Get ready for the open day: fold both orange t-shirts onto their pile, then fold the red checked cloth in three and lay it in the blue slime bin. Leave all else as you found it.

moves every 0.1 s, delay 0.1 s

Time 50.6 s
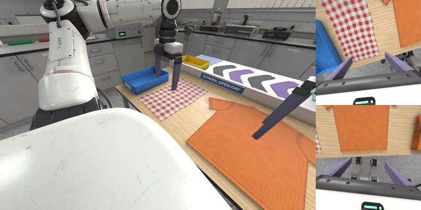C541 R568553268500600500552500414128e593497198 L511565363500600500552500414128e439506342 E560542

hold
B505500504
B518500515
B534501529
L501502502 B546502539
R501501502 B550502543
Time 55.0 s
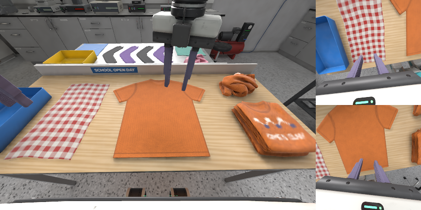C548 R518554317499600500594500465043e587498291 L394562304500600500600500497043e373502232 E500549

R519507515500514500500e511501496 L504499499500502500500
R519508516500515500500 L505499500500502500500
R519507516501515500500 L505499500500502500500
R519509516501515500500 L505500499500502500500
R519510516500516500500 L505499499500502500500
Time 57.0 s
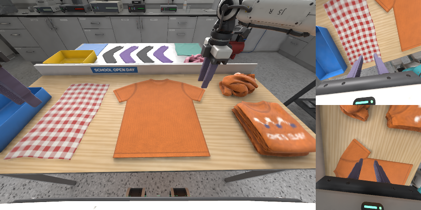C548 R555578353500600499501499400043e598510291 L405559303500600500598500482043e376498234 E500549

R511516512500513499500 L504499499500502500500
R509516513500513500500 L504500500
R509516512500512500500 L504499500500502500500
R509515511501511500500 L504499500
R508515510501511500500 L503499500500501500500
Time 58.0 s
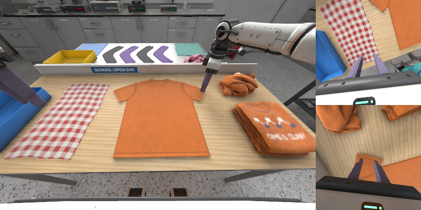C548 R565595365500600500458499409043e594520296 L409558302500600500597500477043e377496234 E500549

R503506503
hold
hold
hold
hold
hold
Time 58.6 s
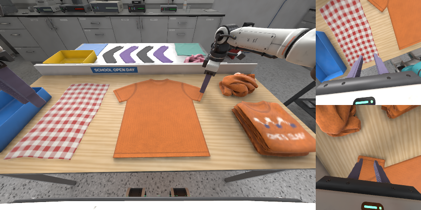C548 R566598366500600500452500412043e594522297 L409558302500600500597500476043e377496235 E500549

L499501498499500499500
L499502495499500497500
L499504493499500496500
L499505491498500495500
L500506489498500493500e492514492
L501507488498500492500e491517490
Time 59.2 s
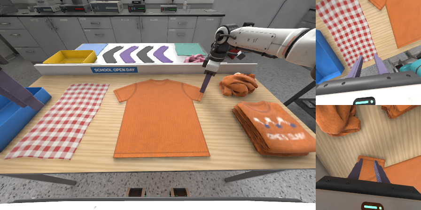C548 R566598367500600500452500412043e594522297 L409560299506600498597494476043e374500233 E500549

L503509486497501491500e490521491
L505510485496502489500e489526492
L509511485496503488500e489531493
L513512484497504487500e491533495
L517512484497506485500e493536498
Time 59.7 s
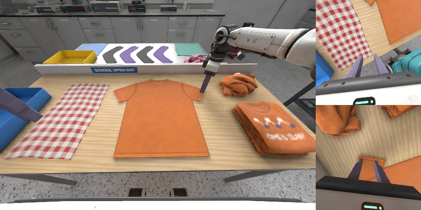C548 R566598366500600500452500412043e594522297 L412565292525597493593474475043e369514228 E500549

L521511484496509484500
L526510485497511484500
L529509488498511484500e499544510
L531509494499511483500e503546515
L533510504500509484500e507543522
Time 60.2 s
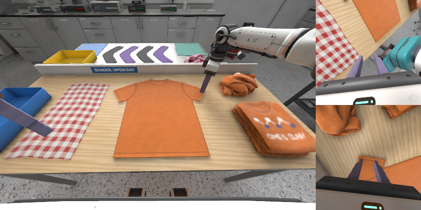C548 R566598367500600500452500412043e594522297 L425571284551584482576447462043e366537229 E500549

L535510514501506485500
L539509523502505487500
L545509528502504488500e521538539
R500500501 L551506528502505490500e525530542
L556503525503507491500e529524544
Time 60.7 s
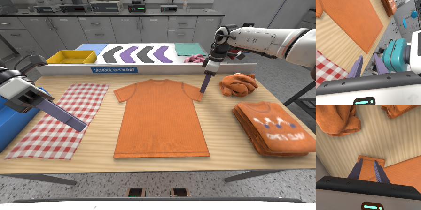C548 R566598366500600500452500412043e594522297 L446576293569568475552430452043e373560246 E500549

L560500521503508493500e533517546
L564497517504509496500e537510547
L566495512505511498500e540503547
L567494506506511499500e542496545
L566494501507512501500e544490542
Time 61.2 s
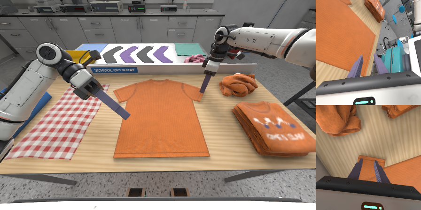C548 R566598367500600500452500412043e593522297 L480576304570563466535428439043e393568273 E500549

L564494496509512503500e546484539
L562496492510511505500e547479534
L558498488511511506500e547475529
L552501486512511507500e546473524
L547504485513510508500e545470519
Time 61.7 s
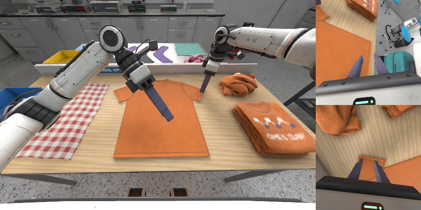C548 R566598367500600500452500412043e593522297 L515573301555574461522442422043e420558294 E500549

L542505485513509508500e544469514
L536507486513508508500e541470509
L531509487514508508500e539473505
L526510489514508508500e537475501
L522511491513507507500e532475499
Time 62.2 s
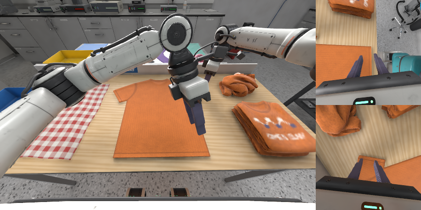C548 R566597367500600500452500412043e593522297 L537576293534590473514467407043e444541302 E500549

L518511493512505506500e528476497
L515510494511505506500e526482495
Re499497501 L512508496510504505500e521483495
L509508497509504504500e519486495
L507506499507503503500e513489496
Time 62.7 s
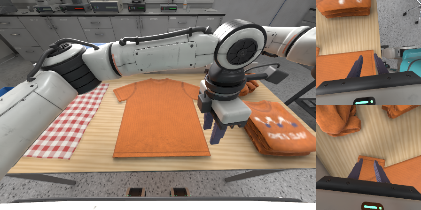C548 R566597367500600500452500412043e593521297 L547582289519598491506490401043e460529300 E500549

L505505500506502503500e511493496
L503503500504501502500e508494497
L502502499502501501500
hold
hold
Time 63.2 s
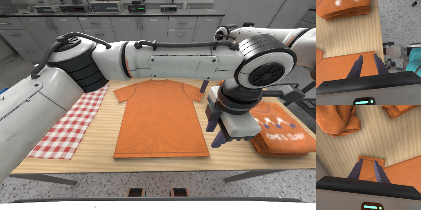C548 R566598367500600500452500412043e593522297 L549585288514599500502500400043e466526298 E500549

L500501500
R500502500 L500505500
R500504500 L499510500
R500505500 L500515500
R500506500 L500518500
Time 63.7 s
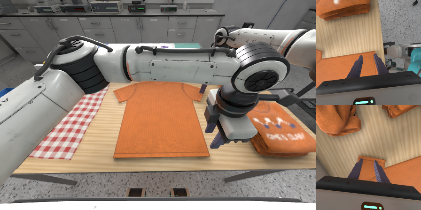C548 R566599367500600500452500412043e593522297 L549589288514599500502500400043e466527298 E500549

R500507500 L500520500
R500507500499501500500 L500521500
R500507500 L500520499
R500507500 L500518499
R500505500 L500516500
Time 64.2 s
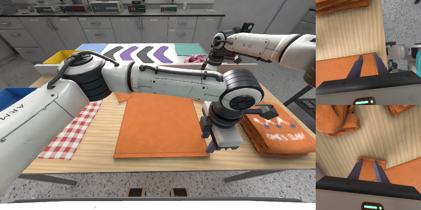C548 R566603367500600499451499413043e593524297 L549600288514599500502500400043e466533299 E500549

R500504500 L500512500
L499507500
R500501500
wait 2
R500501500
R500502500 L501501500
